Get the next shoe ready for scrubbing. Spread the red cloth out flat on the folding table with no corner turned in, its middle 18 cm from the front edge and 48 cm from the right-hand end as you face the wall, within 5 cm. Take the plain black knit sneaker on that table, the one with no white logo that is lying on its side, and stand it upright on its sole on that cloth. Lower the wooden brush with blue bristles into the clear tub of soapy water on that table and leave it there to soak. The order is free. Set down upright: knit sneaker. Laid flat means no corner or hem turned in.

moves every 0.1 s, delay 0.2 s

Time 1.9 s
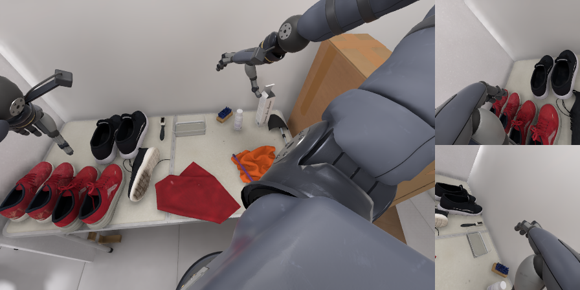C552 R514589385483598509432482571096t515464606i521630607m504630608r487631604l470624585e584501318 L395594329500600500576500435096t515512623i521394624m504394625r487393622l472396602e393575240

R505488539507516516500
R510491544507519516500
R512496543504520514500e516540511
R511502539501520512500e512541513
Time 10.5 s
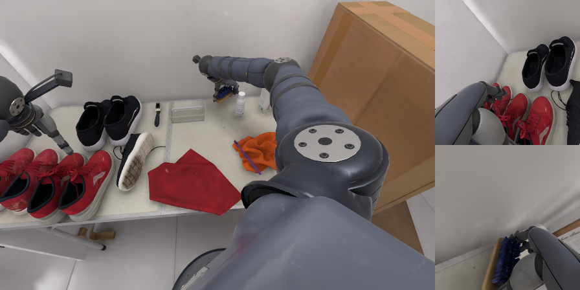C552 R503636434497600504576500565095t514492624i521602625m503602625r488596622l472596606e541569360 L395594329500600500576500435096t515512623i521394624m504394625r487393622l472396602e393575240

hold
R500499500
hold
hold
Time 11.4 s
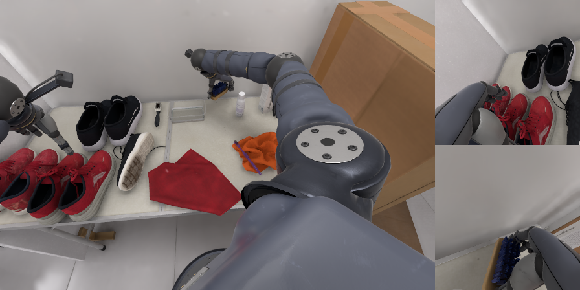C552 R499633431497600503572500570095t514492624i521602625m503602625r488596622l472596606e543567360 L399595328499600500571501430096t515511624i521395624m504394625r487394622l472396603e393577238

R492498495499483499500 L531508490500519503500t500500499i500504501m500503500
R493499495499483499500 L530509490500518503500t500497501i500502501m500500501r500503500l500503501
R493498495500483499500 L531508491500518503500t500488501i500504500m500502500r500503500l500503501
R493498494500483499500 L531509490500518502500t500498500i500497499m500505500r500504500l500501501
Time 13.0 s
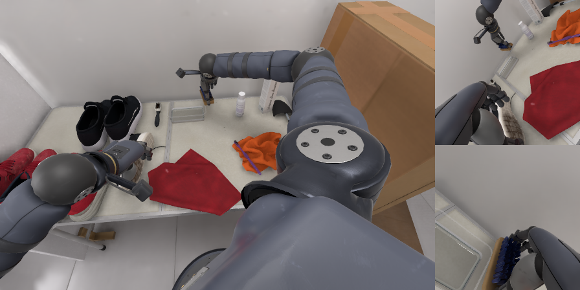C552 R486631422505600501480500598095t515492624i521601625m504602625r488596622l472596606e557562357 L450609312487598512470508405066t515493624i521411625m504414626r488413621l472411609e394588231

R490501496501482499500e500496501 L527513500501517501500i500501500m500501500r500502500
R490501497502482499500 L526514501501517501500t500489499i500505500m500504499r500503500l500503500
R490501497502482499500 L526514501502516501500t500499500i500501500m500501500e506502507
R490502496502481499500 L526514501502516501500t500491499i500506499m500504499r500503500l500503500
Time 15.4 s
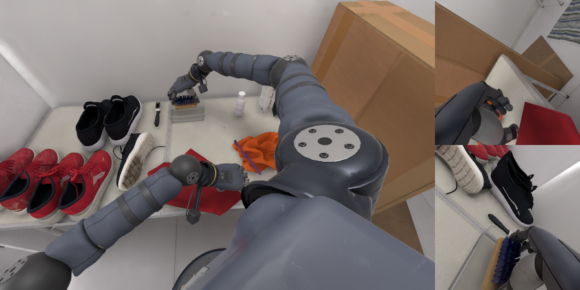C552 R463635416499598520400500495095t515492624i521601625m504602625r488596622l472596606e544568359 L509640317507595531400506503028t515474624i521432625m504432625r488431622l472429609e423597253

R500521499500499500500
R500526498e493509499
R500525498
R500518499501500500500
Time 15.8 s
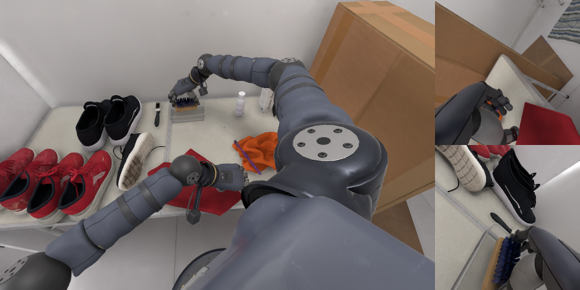C552 R463643416499598520400500494095t515492624i521601625m504602625r488596622l472596606e542571359 L509640316507595531400506503028t515475624i521431625m504432625r488431622l472429609e423597253

R501513499t501521503m501492501
R500510500
R500509500
hold
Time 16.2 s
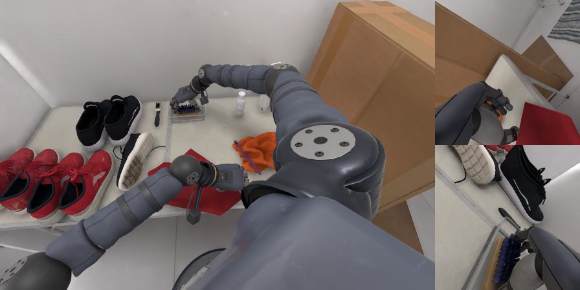C552 R463649416499598521400500494095t515492624i521601625m504602625r488596622l472596606e540574358 L509640316507595531400506503028t515475624i521431625m504432625r488431622l472429609e422597253

R500501500
hold
hold
Rt500510502i499493502m500496501
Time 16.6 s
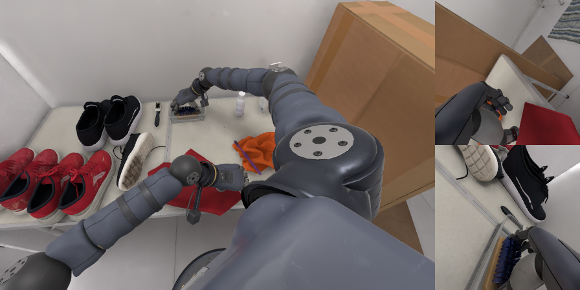C552 R463651416498598521400500494095t515492624i521602625m504602625r488596622l472596606e540575358 L509640316507595531400506503028t515475624i521431625m504432625r488431622l472429609e422597253

Rt500501500i500499500m500499500
Rt500499500i500501500m500502500r500502500l500501499
Rt500498500i500502500m500503500r500503500l500503499
R500500500t500497499i500502500m500504499r500505500l500504498
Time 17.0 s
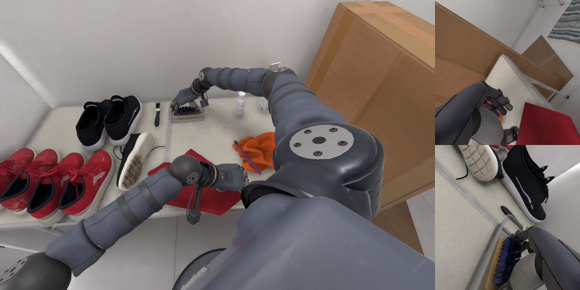C552 R463651416498598521400500494096t515491624i521602625m504603626r488596622l472596606e540575358 L509640316507595531400506503028t515475624i521431625m504432625r488431622l472429609e422597253

Rt500495498i500505498m500505498r500507500l500508496
Rt500496499m500503499r500509499l500507496
Ri500503499r500508499
hold
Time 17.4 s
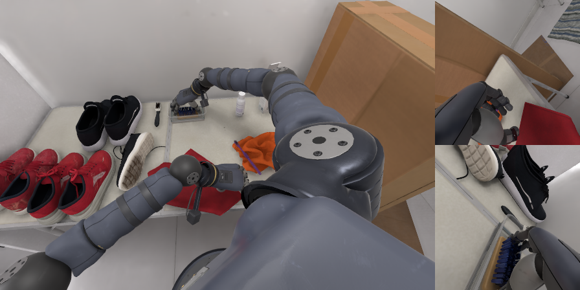C552 R463651416499598521400500494096t515487622i521605624m504608624r487603622l472603603e540575358 L509640316507595531400506503028t515475624i521431625m504432625r488431622l472429609e422597253

hold
hold
hold
R500484500
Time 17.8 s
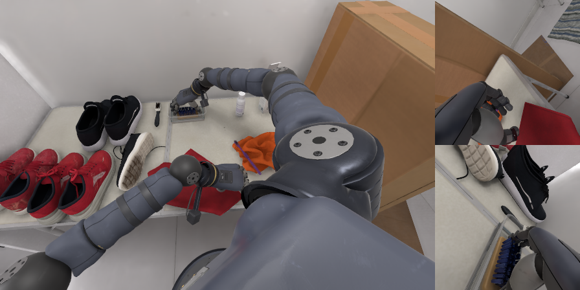C552 R463651416499598521400500494096t515486622i521608623m504608624r487609621l472604602e540575358 L509640316507595531400506503028t515475624i521431625m504432625r488431622l472429609e422597253

R500467500
R501459500500500500500
R500462498t500502501i500498501m500498501r500498501l500501500
R500469495499503500500
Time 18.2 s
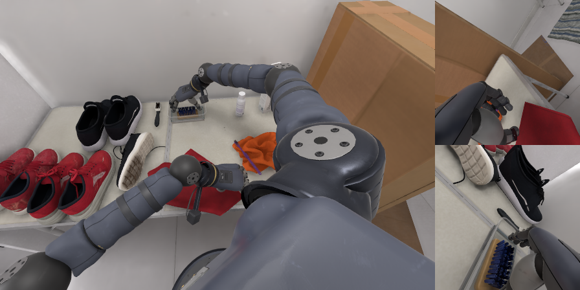C552 R463642416499598521400500494096t515486622i521608623m504608624r487609621l472604602e544570359 L509640316507595531400506503028t515475624i521431625m504432625r488431622l472429609e423597253

R501479491499508501500t500505502i500495502m500496501r500495501l500498501e516483500
R503491484499513501500i500497501m500499500
R504500478499516501500t500509503i500495502m500498500r500495500l500497502
R503504475498518502500t500505501i500495501m500495500r500496500l500499500
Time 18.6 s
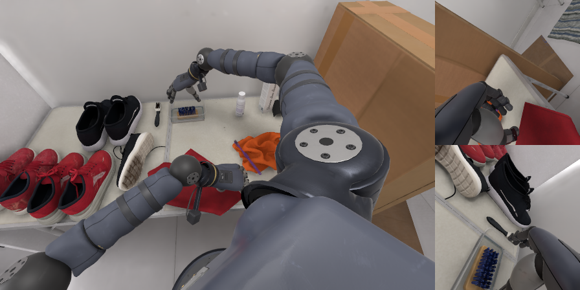C552 R464631413500598520400499501096t515489623i521605625m504605625r488605622l472603603e550563359 L509640316507595531400506503028t515475624i521431625m504432625r488431622l472429609e423597253

R503505475498519502500t500505500i500497500r500496500l500497502
R503506475498520502500i500497500m500495500r500495500l500496502
R503506475498520502500t500506500i500497500m500495500r500495500l500495502
R504505475498519502500t500507500i500496500m500495500r500495500
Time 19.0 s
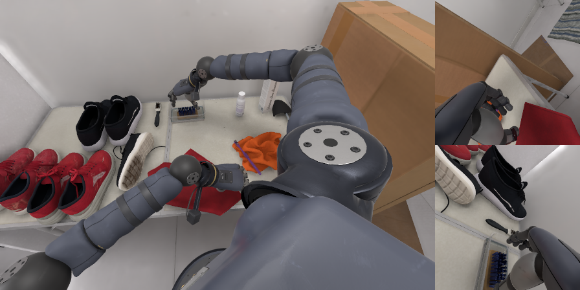C552 R465633401503598518405497531089t515495624i521599626m504600625r488599622l472599605e557561357 L509640316507595531400506503028t515475624i521431625m504432625r488431622l472429609e423597253

R504505476498519502500t500506499i500493500m500492500r500495500l500495502
R503505477498519503500t500505498i500492499m500495500r500495500l500495502
R503505477498520502500t500502499m500492500r500492500l500492502
R503505476498520502500t500505500i500496500m500495500r500495500
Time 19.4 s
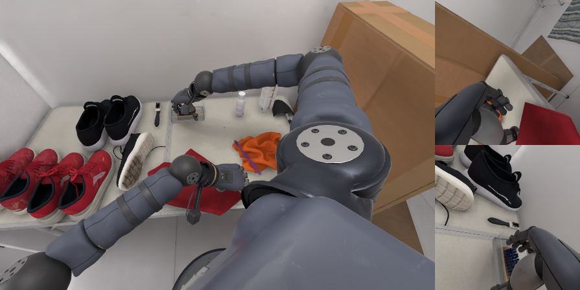C552 R467635392504599515415496553075t515503625i521592626m504593625r488594622l472594607e560562356 L509640316507595531400506503028t515475624i521431625m504432625r488431622l472429609e422597253

R503505475498519502500t500505500i500494500m500492500r500492500l500492501
R504505476498519502500t500506500m500495500r500495500
R504505476498519502500t500505500i500492500m500492500r500492500l500494500
R504506476498519502500t500505500m500495500r500495500l500495500
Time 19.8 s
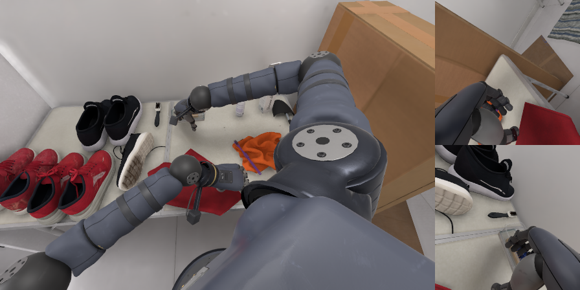C552 R469637381504599510437495577060t515509624i521584625m504585625r488584622l472583609e560565356 L509640316507595531400506503028t515475624i521431625m504432625r488431622l472429609e422597253

R503506476499519502500t500508500i500495500m500492500r500495500l500495500
R503506475498519501500t500504500i500495500m500495500r500495500l500495500
R504505475498519501500t500507500i500495500m500492500r500491500l500495500e485508503
R504505476498519502500i500495500m500495500r500495500l500495500
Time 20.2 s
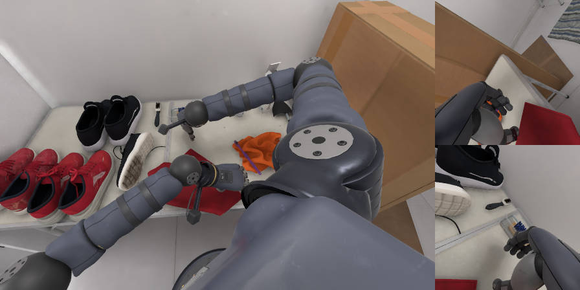C552 R470639371504600508457495590047t515516624i521578625m504578625r488579622l472578609e555570356 L509640316507595531400506503028t515475624i521431625m504432625r488431622l472429609e422597253

R503505478499517502500i500495500m500495500r500495500l500496500
R502504485499511500500t500503500i500495500m500496500r500497500
Rt500504500
hold
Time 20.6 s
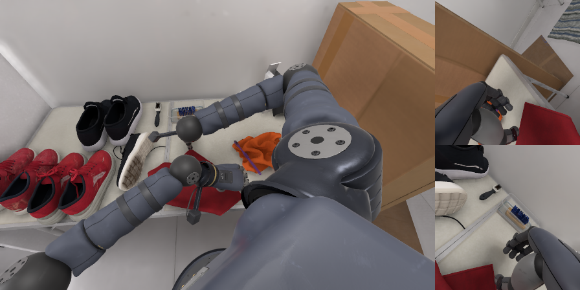C552 R471642362502600505482496598036t515521624i521572625m504571625r488572622l472572609e550574357 L509640316507595531400506503028t515475624i521431625m504432625r488431622l472429609e423597253

Rt500504499i500497499m500498499
R500502500t500501500i501500500m500500499 L500502500
R500511497t500504500i500498500m500499500 L504512500e508509497
R501521494t500507499i500496500m500498500 L509524500e517521492
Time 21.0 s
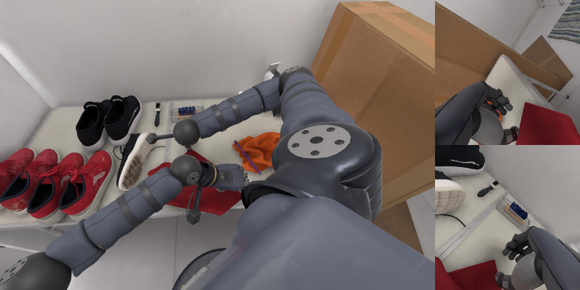C552 R472642361503600504484496599027t516525624i521568625m504568625r488570622l472572609e549574357 L509641316507595531400506503028t515475624i521431625m504432625r488431622l472429609e423597253

R501524494t500509498i500495499 L510527500e518521492
R501521496t499497500i500502500m500501500 L507523500e513514495
R500516497 L503518500500500500500e509510495
R500512498 L501513500e507509495
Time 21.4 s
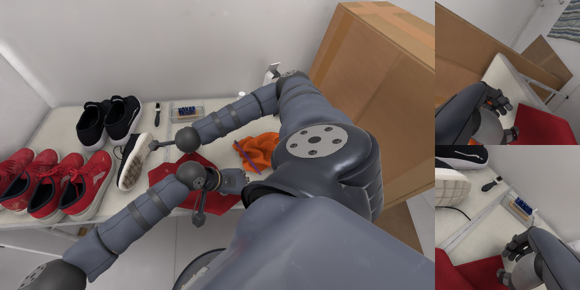C552 R472650359503600504484497599018t516532623i521564625m504566625r488570622l472572609e548578356 L512650317507595531400506503028t515475624i521431625m504432625r488431622l472429609e429604250

R500506500t500497501 L500507500e504506496
R500502500 L500502500
Lt501500500
hold
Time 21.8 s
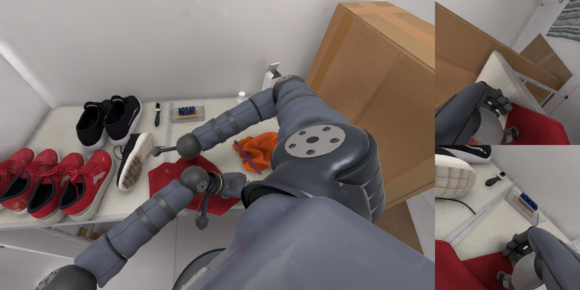C552 R472654359503600504484496599028t514526624i521568625m504568625r488570622l472572609e547579356 L513654317507595531400507503028t514475624i521431625m504432625r488431622l472429609e431607249

hold
R500504500t501498500 L500504500t502500500
R500506500 L500506500
Rt502498501 Li501500500
Li501500500
Rt502500500i500499500r500494500l500494500 Lt503499501
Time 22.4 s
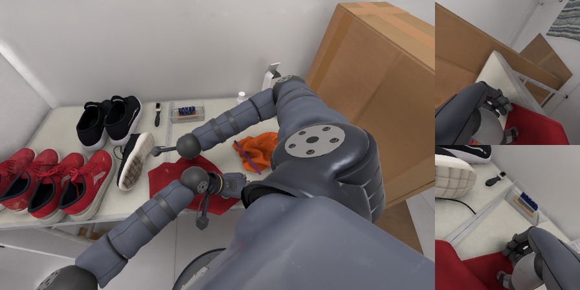C552 R472654359503600504484496599027t514526624i521568625m504568625r488570622l472572609e547580356 L513654317507595532400506503029t514476624i521432625m504432625r488431622l472429609e431607250

Rt502506499i500496500m500498500
R501506501500500500500t502504500i500497500 Lt504498501
R501505501t502503500m500499500
Rt502505499i500498499m500498499r500498500l500498500 L499505501t503494500i500504500m500504500r500504500l500505500
Rt503516496i500492498m500495499 Lt502493500m500505500r500505500
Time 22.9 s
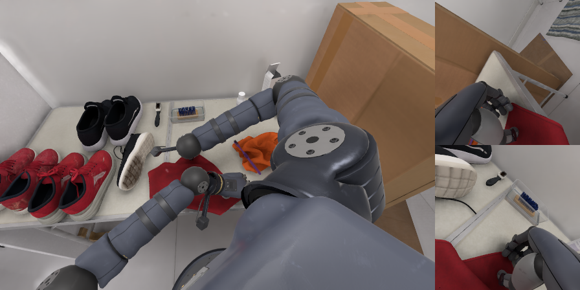C552 R472654359503600504483497599022t514529623i521566625m504567625r488564622l472566609e547579356 L513654317507595532400506503028t514475625i521432625m504432625r488431622l472429609e431607250

Rt504526491i500486496m500492498 Li500505500m500505500l501505500
Rt504527489i500485495m500492498r500499500l500499500 Lt502493500i500505500m500505500r500505500l501506500
Rt502519491i499488496m500492498r500497500l500497500 Lt502493500i500505500m500505500r500505500
Ri499489497m500494499r500496500l500496500 Lt502493500i500505500m500505500r500505500l500505500
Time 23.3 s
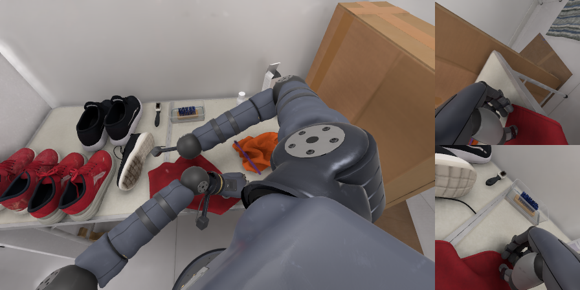C552 R472655359503600504484496599000t517546619i521557623m504561623r488562622l472564609e547580356 L513654317507595531400506503020t513471625i521436625m504437625r488436622l472434609e431607249

Rt502512494i499488496r500496500l501496500 Lt502493500i500506500m500506500r500505500l500505500
Rt499488507i501502502m500501503r500495500l501495500 Lt502493500i500506500m500505500r500505500l500505500
Ri501501502m500500503r500495500l500495500 Lt501493500i500506500m500506500r500505500l500505500
Rt500492506r500495500l500495500 Lt501492499i500507499m500506499r500505500l500505500
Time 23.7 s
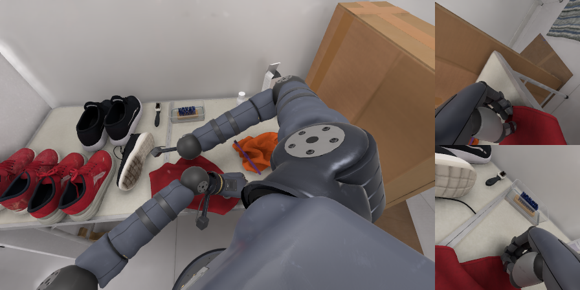C552 R472655359503600504484496599000t516550618i521556623m504555622r488558622l472560609e547580356 L514654317508595531400507503007t514463625i521441626m504444626r488442622l473441609e431607249

Rt500499502i500499501m500497501r500495500l500495500 Lt501493499i500508499m500506499r500505500l500505500
Rt500500502i500498501m500496501r500495500l500495500 Lt501494499i500503499m500505500r500505500l500506500
R500501501500500500500t500502501i500497501m500495500r500495500l500495500 L500501501500500500500t501495498i500505498m500501500r500506500
Rt500503501i500496501m500495500r500496500l500496500 Lt501492497i500507497m500501499
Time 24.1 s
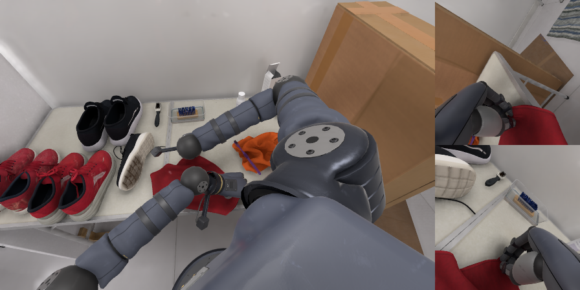C552 R472654359503600505484496599000t515543624i521555625m504553625r488551622l472553609e547580356 L514654317508595531400507503000t514459626i521444627m504450625r488449622l472448610e431607250

Rt500504500i500494500m500495500 Li500507498
Ri500494498 L499501500
Rt502516494i499489496m500494497
Rt503529487i498483493m501491495 Lt501487496i499509497m500502499
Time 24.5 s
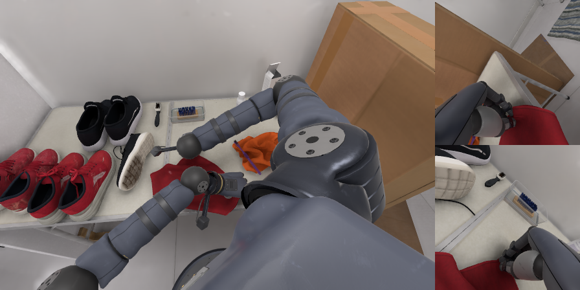C552 R472654359502600505484495599000t515543626i521552626m504548626r488547622l472549609e547579356 L514653317508594532400508503000t515459625i522444626m504450625r488453622l472451609e431607249

Rt506540480i497479490m501489494 Lt503474490i498516494m500506497
R500502500t506538480 Lt505463481i498523490m501509495
R500497499 L499497500t505463481
R501489499 L498489501
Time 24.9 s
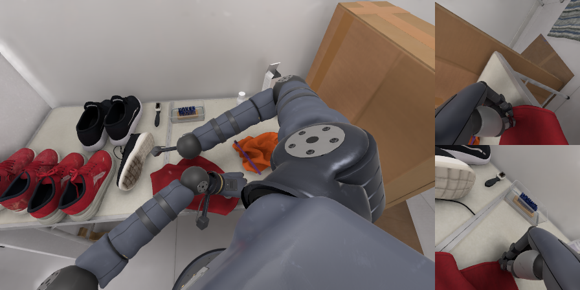C552 R472654359502600505484496599000t514547624i522551626m505546625r488547622l472549609e547579356 L514654317508595532400508503000t514457625i521444627m504452625r488454622l472451609e431607249

R499481499 L496479502
R496474499 L494473501
R493470498 L491470501i500524489
R492468498 L489469501
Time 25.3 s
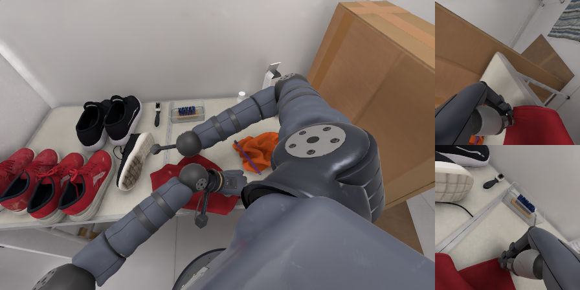C552 R471648359502600505484496599000t515547624i523551626m506546625r488547622l472549609e548577356 L513648317508595531400507503000t513455625i519443627m505452625r488454622l472451609e429604250

R493475498t500496500i498499499m498504500r500504500l500504500 L491475501
R497488499 L496488500
Rm498504500
Rt500507497i499493498m499501500
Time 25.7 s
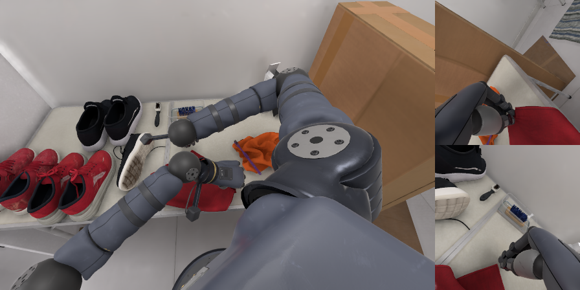C552 R469637358502600505484496599000t516546625i522553626m505547625r488549622l472551609e547575357 L509636318508595532400507503000t515454624i522443627m505452624r488454622l472451609e425601252

R500500500t501510495i500492497
Rt500503498i500495498m500501500 L500500499
Rt500500499i500497499m500502501
Rt500501499
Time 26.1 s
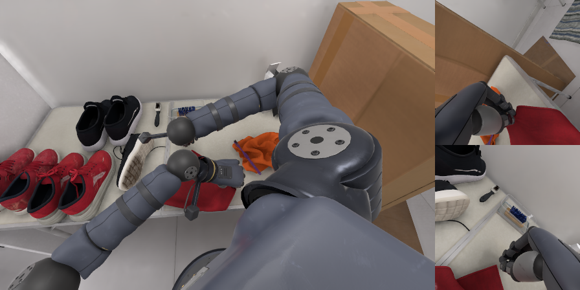C552 R469637358503600505484496599000t515545623i522552626m504548624r488551622l472553609e547575357 L509636318508595531400507503000t515454624i522443627m505452624r488454622l472451609e425601252

hold
R501504500500500499500t500501499i500498499l500501500 L500502500
R503509499501500496500t500499500i500499499m500503501r500501500 L499506501
R504512499501500495500t499490501i501508501m499509501r500507500l501506500e493502501 L499509501
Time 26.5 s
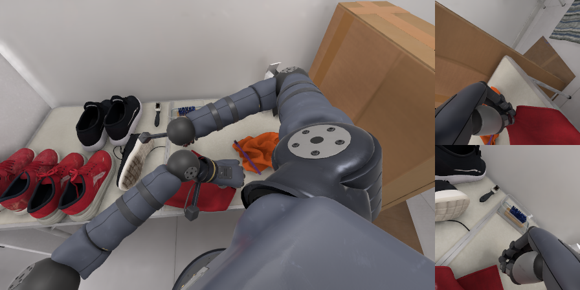C552 R469637358503600505484496599000t515543623i522552626m504549625r488551622l472553609e547575357 L509637318508595531400507503000t515454624i522443627m505452624r488454622l472451609e425601252

R504513499501500495500i500509501l500505500 L499509500
R505512499501500494500t500489500i499510500m500510500r500510500l500508500 L499509500
R505513498502500494500t501495500i499504499m500504500r500505500l500505500 L500509501
R505513499502499495500t501493500i499506499m501507500r500508500l500507500 L500509501
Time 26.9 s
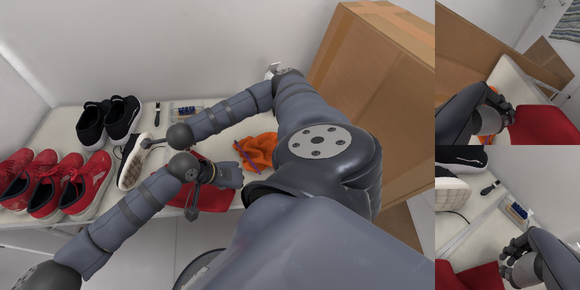C552 R471643358511599506483496599010t514534624i522560626m503558626r488558622l472559609e544576357 L509640318508595531400507503000t515454624i522443627m505452624r488454622l472451609e425602251

R504513499501499495500t500498501i500502500m500503500r500502500l500504500 L499509500
R505513499501500494500t500494500i500506500m500507500r500507500l500508500 L499509500
R504513499502500494500t500499501i500501500m500502500r500502500l500503500 L499509500
R503512499501500496500t500496500i500504500m501504500r500505500l500505500 L500507500
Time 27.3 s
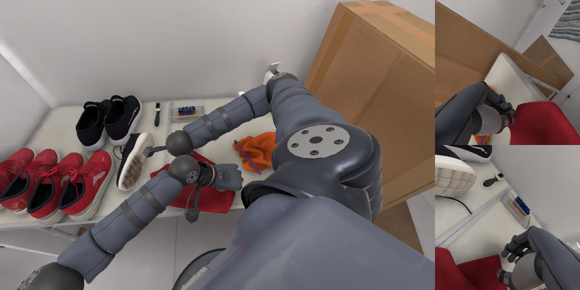C552 R474649357520598509482495598023t515528624i522566626m503566626r488566622l472568609e541579357 L508645318508595531400507503000t514453624i522442627m505452625r488454622l472451609e426604250

R502512499500500498500 L500504500
R502512500500500499500
R501511500m500501500 L500500500
R499508499
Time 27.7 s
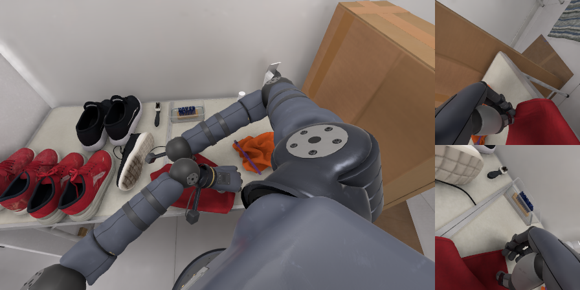C552 R475654357523597509482495598029t514525624i521569626m504568626r488569622l472571609e540582356 L508646318508595531400507503000t514453624i522442627m505452625r488454622l472451609e427604250

Rt502500500
hold
Rt504499501
R501506500
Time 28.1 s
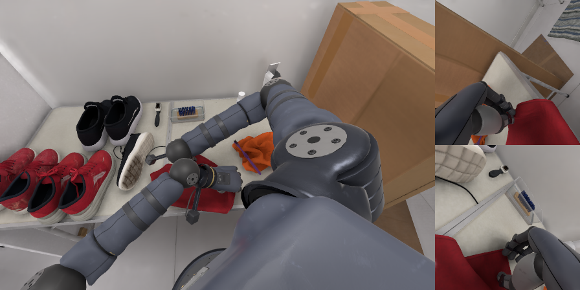C552 R474654358523597510482494598028t512525624i521569626m504569626r488569622l472571609e539582356 L508646318508595532400507503000t514453624i522442627m505452625r488454622l472451609e427604250

Rt505499501
hold
Rt506499501 L499500502
hold
Rt507499501
Ri500500499
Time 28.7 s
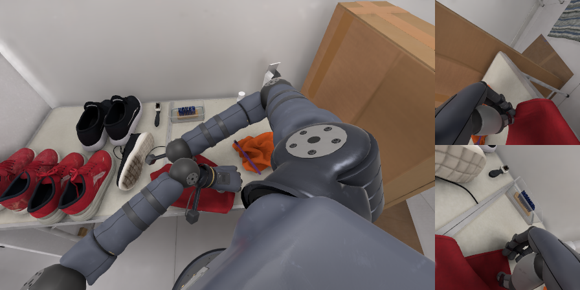C552 R474654358523597509482495598028t513525624i521569625m504569626r488569622l472571609e539582356 L508646319508595532400507503000t514453624i522442627m505452625r488454622l472451609e426604250

hold
Rt505505500i500495500m500494500r500494500l500495500
Rt503505500i500497501
Rt502505500i500497501m500494500r500494500l500495500
Rt502506500i500495500m500494500r500494500l501494500
Ri500494500m500494500r500494500l501494500
Rt502505500i500494500m500494500r500494500l500494500
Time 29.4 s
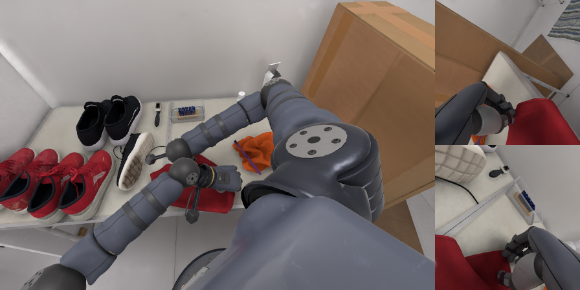C552 R474654358523597509482495598019t513529624i521565626m504561626r488562622l472565609e539582356 L508646319508595532400507503000t514453624i522442627m505452625r488454622l472451609e427604250

Rt502505500i500498500m500494500r500494499l500494500
Rt502505500m500494499r500494500l500494500
Rt502505500m500494499r500494500l500494500
Rt502505500m500494500r500495500l500494500
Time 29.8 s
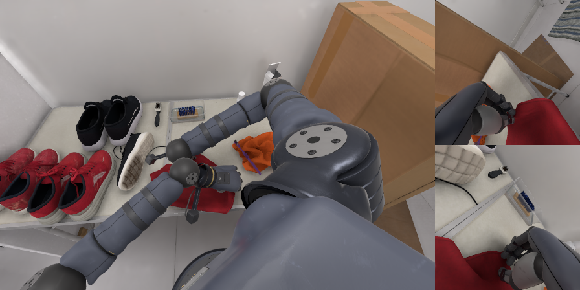C552 R474654358523597510482494598010t513534624i521563626m504555626r488556622l472558610e539582356 L508646319508595532400507503000t514453624i522442627m505452625r488454622l472451609e427604250

Rt502505500r500494500l500494500
Rt501505500m500496500
Rt501506500
Rt501507499
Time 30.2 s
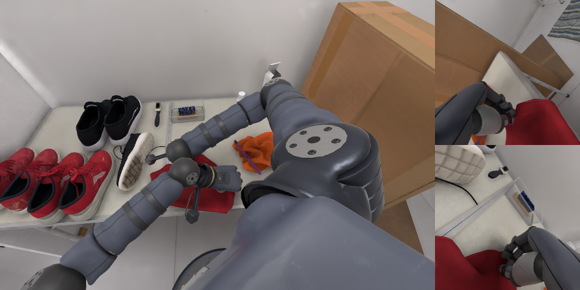C552 R474654358523597510482494598002t514539625i521563626m504549626r487549622l472551610e539582356 L508646319508595532400507503000t514453624i522442627m505452625r488454622l472451609e427604250

Rt501507499
Rt502509497i500494498m500496498r500501500l500501500
Rt504521491i500487496m501492496
Rt505532483i500481493m501489494
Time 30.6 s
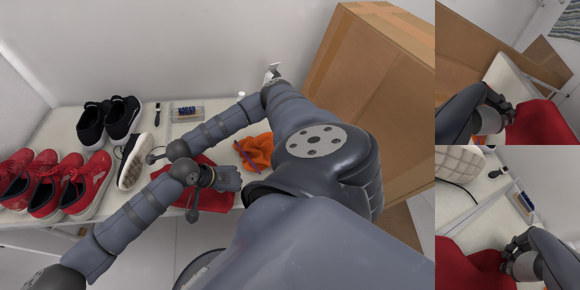C552 R474654358523597510482494598000t514542625i521563626m504549626r488547622l472549610e539582356 L508646319508595532400507503000t514453624i522442627m505452625r488454622l472451609e427604250

Rt505532482i499483493m501488493
Rt503526484
Ri499485494
hold
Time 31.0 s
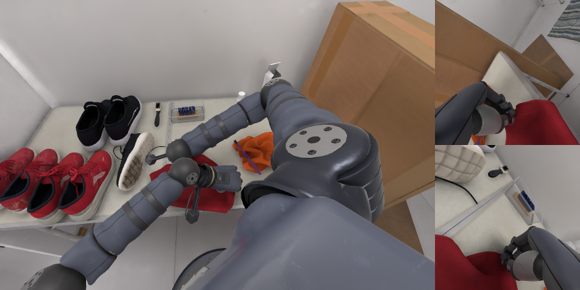C552 R474654358523597510482494598000t516551622i520558624m505546625r488548622l472550610e539582356 L508646319508595532400507503000t514453624i522442627m505452625r488454622l472451609e427604250

hold
R501501499
R501496499
R501489499t503524486
